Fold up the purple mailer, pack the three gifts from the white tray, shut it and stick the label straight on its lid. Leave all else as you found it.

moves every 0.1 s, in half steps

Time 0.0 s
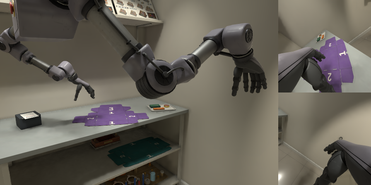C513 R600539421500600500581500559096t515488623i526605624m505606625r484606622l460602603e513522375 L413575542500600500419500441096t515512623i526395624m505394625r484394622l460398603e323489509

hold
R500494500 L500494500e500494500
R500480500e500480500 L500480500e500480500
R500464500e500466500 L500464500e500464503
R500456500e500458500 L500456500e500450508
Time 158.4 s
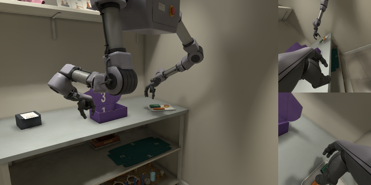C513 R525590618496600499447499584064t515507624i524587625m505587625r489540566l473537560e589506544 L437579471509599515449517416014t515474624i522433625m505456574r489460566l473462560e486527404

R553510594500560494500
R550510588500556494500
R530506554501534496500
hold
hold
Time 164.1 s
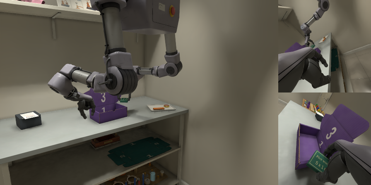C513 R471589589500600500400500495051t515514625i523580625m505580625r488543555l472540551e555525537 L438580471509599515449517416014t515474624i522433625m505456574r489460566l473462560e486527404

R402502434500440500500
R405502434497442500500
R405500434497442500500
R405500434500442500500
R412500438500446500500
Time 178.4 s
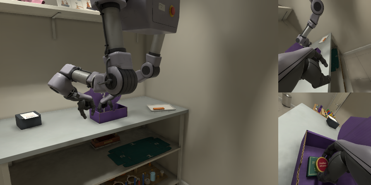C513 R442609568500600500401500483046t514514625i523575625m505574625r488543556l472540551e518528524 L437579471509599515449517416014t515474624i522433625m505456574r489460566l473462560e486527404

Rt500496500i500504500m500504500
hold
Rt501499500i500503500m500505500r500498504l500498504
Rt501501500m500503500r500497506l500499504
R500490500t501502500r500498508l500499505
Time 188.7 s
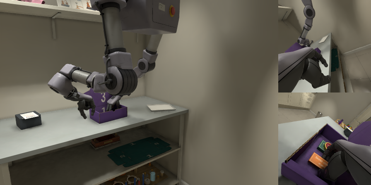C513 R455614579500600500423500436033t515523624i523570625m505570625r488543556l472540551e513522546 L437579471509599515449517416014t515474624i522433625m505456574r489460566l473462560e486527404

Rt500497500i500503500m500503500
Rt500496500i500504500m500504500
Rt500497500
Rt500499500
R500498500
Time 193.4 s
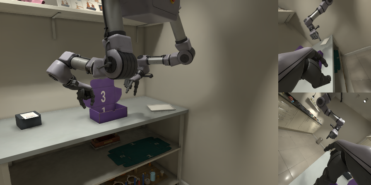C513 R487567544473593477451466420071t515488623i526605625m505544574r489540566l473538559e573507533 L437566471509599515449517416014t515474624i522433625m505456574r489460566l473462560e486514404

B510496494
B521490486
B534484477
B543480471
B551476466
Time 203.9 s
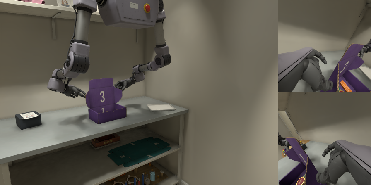C513 R460575609458558430414497550035t515512624i524580625m505544574r489540566l473538559e543515571 L405575563576558529534503406035t515488624i524419626m505456574r489460566l473462560e428515474

R496502490499500499500 L501500499499502499500
R492500480 L504502496
R493500467 L520502492
R501500458504500501500 L537500489503500503500
R505502456508500506500 L543500489507500507500
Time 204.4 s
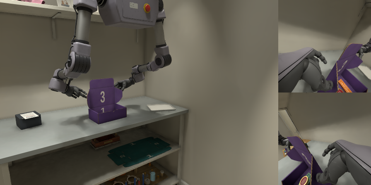C513 R458576603458558431414497550035t515512624i524580626m505544574r489540566l473538559e543515565 L409576562576558529534503406035t514488624i524419626m505456574r489460566l473462560e431515473

R503502463510502510500 L538502491511500509500t501499500
R499502467511502511500 L534504495513500510500
R499504465514500511500 L534504495513500510500
R498506463515500513500t501501500 L535506496515500513500
R498506466517500514500 L535506496520500514500
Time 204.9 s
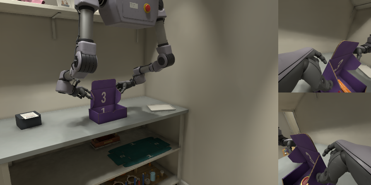C513 R458577593451562438415482549035t515512624i524580625m505544574r489540566l473538559e546514556 L418577560570562536532517407035t515488624i524419626m505456574r489460566l473462560e440515468

R505502473525500520500 L527502490525500520500
R512498480532500527500 L516498485531500526500t501500500
R516496485535500530500 L513496482535500527500
R514496486534500529500 L510496485536500529500
R514498486535500530500 L510496485538498530500t501500500i500501500
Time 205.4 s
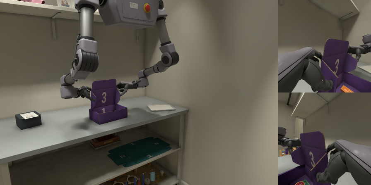C513 R460576589437564456423450539034t515513624i524581626m505544574r489540566l473538559e552512552 L423576557555564554524550417036t515488624i524418626m505456574r489460566l473462560e442513461

R516500485535500530500 L512498480536500529500
R519508482532500527500t500500501 L514508478534502526500
R521518479531500526500 L517518475529500524500
R521524479529500524500i500498500 L516524473528500523500t500496500i500505500r500500499
R521526479529498524500 L516528473529500524500t500490499i499510499m500500498r500500497l500500498
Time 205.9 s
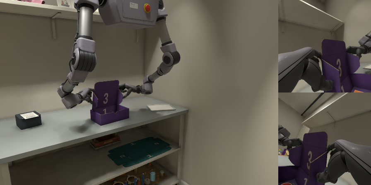C513 R465579584421556475439424520036t515512625i524582626m505544574r489540566l473538559e554512555 L426579552540557572509576436035t516488624i524419626m505456574r489460566l473462560e440512459

R519528479528498523500 L516530476529500524500t500485498i499515498m500500497
R516530482527500524500t500501499i500498500 L517530480528502523500t500491499i499510499m500500497r500500497l500500497
R514532483527500524500 L516532482528502523500t501494500i500508499m500500497r500500497
R509528486525498520500i500501500 L513528487525502520500t501498501i500505500m500500497r500500497l500500498
R506516492514498511500i500501500 L509518494515502513500t501500501i500503500m500500497r500500497l500500498
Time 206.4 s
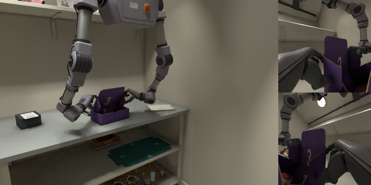C513 R469586580411543488457410499034t515513624i523580626m505544574r489540566l473538559e543515564 L429586547529543586491590458021t515477624i523426625m505456569r489460561l473462556e432515471

Lt500502500i500502500r500499498l500499498
R500502497 Lt500503500i500501500r500499500l500499499
Rt501500500 Lm500500501r500500502l500500501
R500500500500500500500 Lt501502500i500501500m500500503r500500503
R500500500 Lt501502500i500500499l500500502
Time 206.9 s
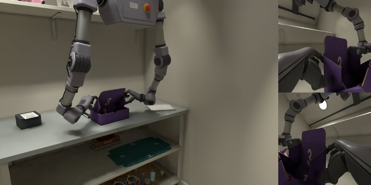C513 R470587580410542488458409497034t515512624i524580626m505544574r489540566l473538559e541515566 L429586547528542586489591460024t514480624i523425626m505456569r489459561l473462555e430516474

R503504497501498493500 L506504497493502501500i500499500m500500503r500500502l500500502
R510510493504496482500 L511510492482502507500
R517512489506496472500t501500501 L514514486473504510500r500501502
R517512489506496469500 L514514483472504511500t500504500i500500501m500500503r500501503l500501503
R513512490507496470500 L510512485470504512500t500506501i500497500
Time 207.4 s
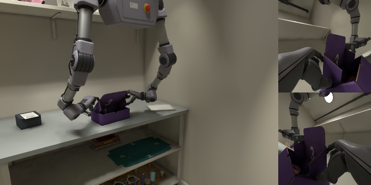C513 R472590578419558487443418492035t516512625i524582626m505544574r489540566l473538559e550513558 L431589544528557577483582446028t515482624i523421626m505456572r489460565l473462558e438514464

R510512490507496470500t499500500 L507512487470504512500
R510514487506496469500 L509514489470504512500t500503500
R507514490506496469500i500498500 L509514492473504512500
R506514492507496470500 L509514494473504512500
R504516493507496470500i500497500 L506514497472504511500
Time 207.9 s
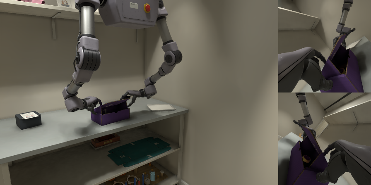C513 R475594575439578488423438485035t515512625i524582626m505544574r489540566l473538559e556510548 L433594540523578558472562427035t515488624i524418626m505456574r489460566l473463560e447511456

R501512496505498476500 L503512497476504510500
Li500501500
R500502500501500496500
hold
Li500502500
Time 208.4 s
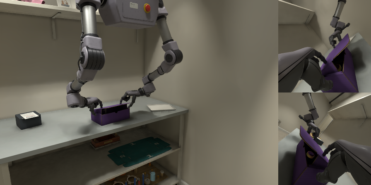C513 R476595575448585489417447483035t515512625i524581626m505544574r489540566l473538559e556510544 L434596540520585549468553422035t515488624i524418626m505456574r489460566l473463560e450510456

hold
hold
R494486506 L496484507i500502500
R489470511i500497500 L491468511
R489466514 L489466514
R489470514i500499500 L487470515i500499500
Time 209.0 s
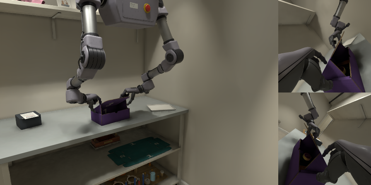C513 R474590577448585489417447483034t515512625i523579626m505544574r489540566l473538559e557509543 L432590542520585549468553422034t515488624i523420626m505456574r489460566l473463560e451509455

R484470518 L486470520
R484466524i500501500 L480466520
R497462540i500502500 L462462509
R518462553 L445462492
R545466551 L441466465
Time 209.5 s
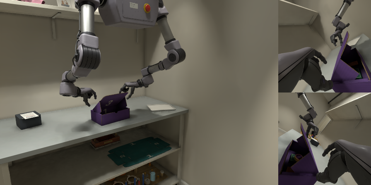C513 R475580588448585489417447483034t515513625i524580626m505544574r489540566l473538559e561508547 L421580543520585549468553422035t515488624i524419626m505456574r489460566l473463560e447509452

R563472542 L447472446
R545486520 L471486459
R515496507 L490496487
hold
hold
hold
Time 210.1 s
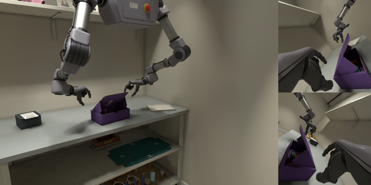C513 R482577592448585489417447483034t515512625i524580626m505544574r489540566l473538559e571503554 L416577537520585549468553422035t515488624i524419626m505456574r489460566l473463560e438504443

hold
R521490519 L479490481
R539482534 L459482464
R532486527 L468486473
hold
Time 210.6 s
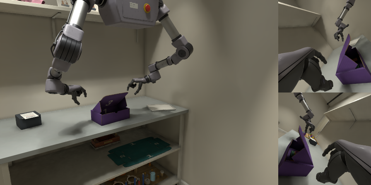C513 R488575597448585489417447483034t515512625i524580626m505544575r489540566l473538559e577500560 L410575532520585549468553422035t515488624i524419626m505456574r489460566l473463560e431501438

hold
L500500500
hold
Rt500497500i500504501m500500504r500500501
Rt500490500i501512501m500501520r500499513l501498505
Rt500482500i502518500m500522541r500507537l500500526
Rt500480498i502517498m500555543r497544552l496525546
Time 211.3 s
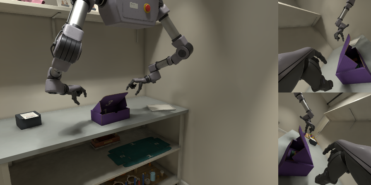C513 R488575596448585489417447483053t515502625i525593627m505547599r489538584l474535569e577500561 L410575532520585549468553422035t515488624i524419626m505456574r489460566l473463560e431501438

Rt501486498i501511498m500553527r495560540l489556539
Ri501507498m500537508r496550515l488558516
Rt500497499m500517500
Rr499512498l497513495
Rr499508499l498507496
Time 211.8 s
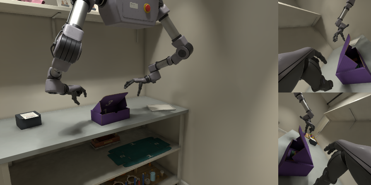C513 R488575596448585489417447483096t515488623i526606624m505606626r484601622l461597606e577500561 L410575532520585549468553422035t515488624i524419626m505456574r489460566l473463560e431501438

B500501498
Rl500502499 B500506489
Rl500499501 B502512475
B504519461
Rl500501500 B505525449
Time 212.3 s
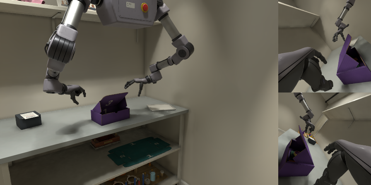C513 R489575594448585493416447489096t515488623i526606624m505606625r484606622l461601604e575500552 L408575535524585548463553424035t515488624i524419626m505456574r489460566l473463560e421501440

B506531438
B507534432
R499500501 B507535428
B507535428
B507533431
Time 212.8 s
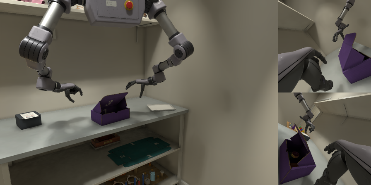C513 R492575583448585507416447511096t515488623i526606624m505606625r484606622l461601604e565500521 L398575547535585540445553436035t515488624i524419626m505456574r489460566l473463560e387501452

B507530439
B506526447
B504521457
B502514471
B501506486
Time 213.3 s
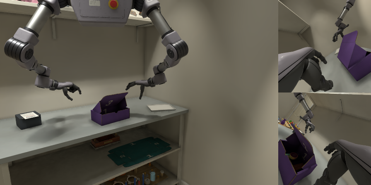C513 R492575576450585516419447526096t515488623i526606624m505606625r484606622l461601604e552500501 L393575557542585533434553447035t515488624i524419626m505456574r489460566l473463560e365501465

hold
hold
hold
hold
hold
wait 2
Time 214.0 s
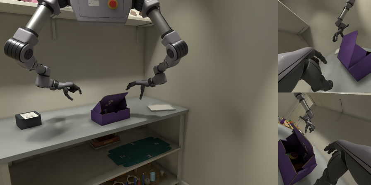C513 R493575576450585516419447526096t515488623i526606624m505606625r484606622l461601604e552500501 L393575557542585533434553448035t515488624i524419626m505456574r489460566l473463560e365501466

R500508500e500508500 L500508500e500508500
R500522500e500522500 L500522500e500522500
R500530500e500532500 L500530500e500532500
R500524500e501526499 L500524500e499526499
hold
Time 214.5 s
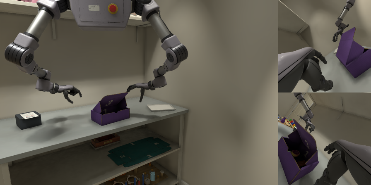C513 R493580576450585516419447526096t515488623i526606624m505606625r484606622l461601604e552505500 L393580557542585533434553448035t515488624i524419626m505456574r489460566l473463560e365506466

R500502500 L500502500
hold
hold
hold
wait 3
R473454504479500501500 L543506530500498489500
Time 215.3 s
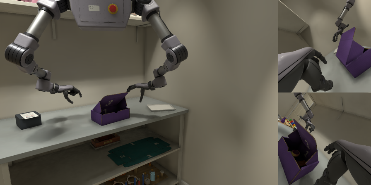C513 R492580575450585515419448527096t515488623i526606624m505606625r484606622l461601604e552505501 L394580558543584533434554447035t515488624i524419626m505456574r489460566l473463560e365506466

R445408506458498502500 L588514559500498475500
R438390511450498501500 L611518576500496469500
R433396506450498501500 L605518573499496470500
R425418489456498501500 L598526566500498475500
R423448475467500501500 L591538559500498480500
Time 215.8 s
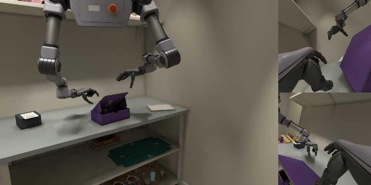C513 R474554574450584478419463545096t515488623i526606624m505606625r484607622l461601604e543510500 L423586577562570535452569446035t515488624i524419626m505456574r489460566l473463560e388520484

R426486458483500503500 L574554542500498489500
R431512447493500501500 L560566528
R447520454 L537566512
R459516467 L520562500
R466514471 L513562496
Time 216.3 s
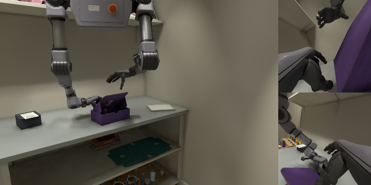C513 R459557563449582474419465547096t515488623i526606624m505607625r484607622l461601604e514514488 L435603582564568536455571446035t515488624i524419626m505456574r489460566l473463560e396523505

R471512473 L510556496
R483506486 L504530496
hold
R501500499
R500500500
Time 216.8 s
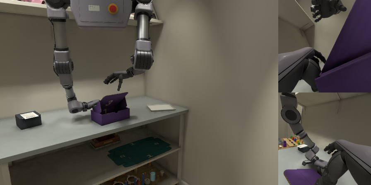C513 R456558560449582474419465547096t515488623i526606624m505607625r484607622l461601604e506512485 L436608581564568535454571446035t515488624i524419626m505456574r489460566l473463560e394522517

hold
L500502500
hold
hold
hold
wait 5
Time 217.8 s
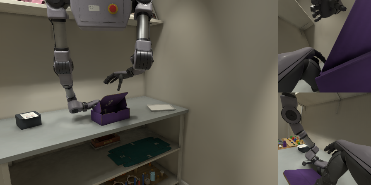C513 R455558560449582474419465547096t515488623i526606624m505607625r484607622l461601604e506512485 L436608581564568535454571446035t515488624i524419626m505456574r489460566l473463560e394522517

R503510497 L504500496
R507518496 L510500490
R510522493500498500500 L513500487
R511524492 L511500489
R516538482 L506500494500498500500
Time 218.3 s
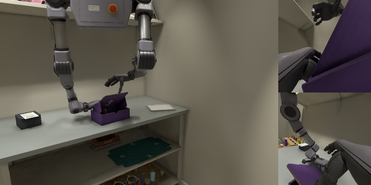C513 R458563558449582474419464546096t515488623i526606624m505607625r484607622l461601604e510512485 L438608579564568535454571446035t515488624i524419626m505456574r489460566l473463560e395522514

R523556472 L503500497
R524564471
R522562476
R517564480
R514566483
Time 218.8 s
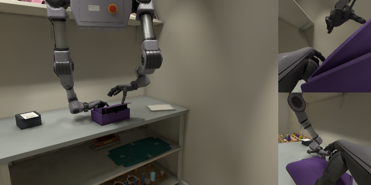C513 R463580552449582473419464546096t515488623i526606624m505607625r484607622l461601604e518512485 L439608579564568536455571445035t515488624i524419626m505456574r489460566l473463560e396522513

R510568487
R509566492
R506554494
R504542496t500499499
R503536497501500501500
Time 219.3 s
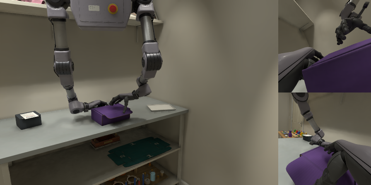C513 R465595549449582473419465546096t516487622i526606624m505607625r484607622l461601604e518515491 L439608579564568536455571445035t515488624i524419626m505456574r489460566l473463560e396522513

R501532499
R499520501t498503501
Rt498504501
Rt498505501r500496501
Rt497504501r501495501
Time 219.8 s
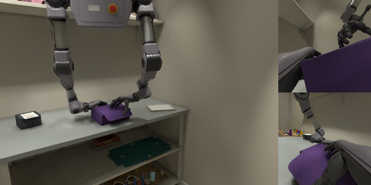C513 R465598550449582474419464546096t517489623i526606624m505607625r484610621l461601604e518516494 L439608579564568536455571445035t515488624i524419626m505456574r489460566l473463560e396522513

Rr501494502
Rt496503500r501493502
hold
Rt496503500r501493502
hold
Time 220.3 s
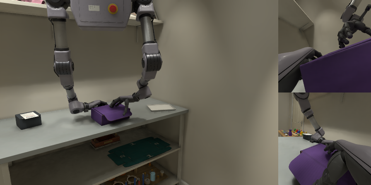C513 R465598550449582474419464546096t516490623i526606624m505607625r484608621l461601604e518516494 L439608579564568536455571445035t515488624i524419626m505456574r489460566l473463560e396522513

R496504499499500499500r501493502
R496508499494502497500t496502500
R499512496496502499500
R506518486508500509500r501492502
R512522480521500519500
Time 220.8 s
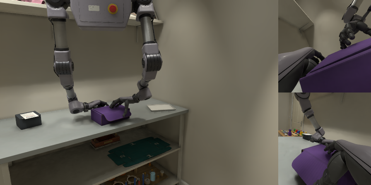C513 R466600548446581477420460545096t515492623i526606624m505607625r484607621l461601604e519516494 L438608579564568536455571446035t515488624i524419626m505456574r489460566l473463560e396522513

R512522483527500524500r501492502
R506516492524500522500
R504510496514500511500
Rt499499500
hold
hold
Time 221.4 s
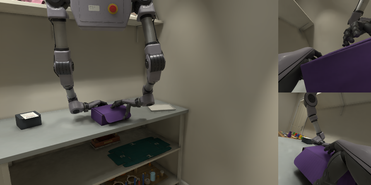C513 R467602547437577488426445538096t515493623i526606624m505607625r484606622l461601604e523516498 L439608579564568536455571445035t515488624i524419626m505456574r489460566l473463560e396522513

Rt499499500
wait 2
Rt499499500
hold
R499508499494502497500
R500510500492502494500t499499500
R499510499492500494500
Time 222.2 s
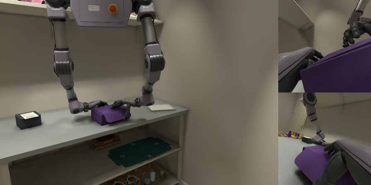C513 R467602548438577486425447540096t516493623i526606624m505607625r484608621l461601604e523516498 L438608579564568536455571445035t515488624i524419626m505456574r489460566l473463560e396522513

R499510499494500494500r501491502
R499508499r501489503
R497504500499500501500
Rr501488503
R499502501r501488503l500501499
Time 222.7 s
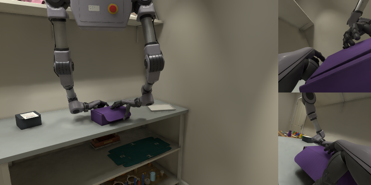C513 R466603548439578485424449541096t516489623i526606624m505607625r484608621l461600604e522517498 L438608579564568535455571446035t515488624i524419626m505456574r489460566l473463560e396522513

R499502501499500499500r501487503
hold
Rt497504500r501487503
Lt501500501
Rr501487503l499503498
Rt497504501l499504498
Rt496504501r501486503 Lt501500500
R500500497506500506500
R503496494517500514500l500501500
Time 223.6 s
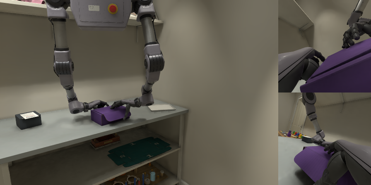C513 R466603548438577487426447540096t515488622i526606624m505607625r484605622l460603602e522517498 L438608579564568535455571446035t515488625i524419626m505456574r489460566l473463560e396522513

R503492497520500517500l500499501
R499488504515500513500
R491482511r500503500
R483474520499500499500t499504501r499510498
R474470528490498493500r499510498 Lt501500499
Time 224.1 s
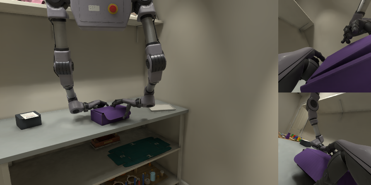C513 R466599549432573494430438535096t515488622i526606624m505607625r485599624l460601604e524516498 L438608579564568536455571446035t515488625i524419626m505456574r489460566l473463560e395522514

R470468532485498490500r499507498
R467472535480500486500
R466474536478500480500t498504501
R468474536478500480500 Lt502499500
R471474534479500481500
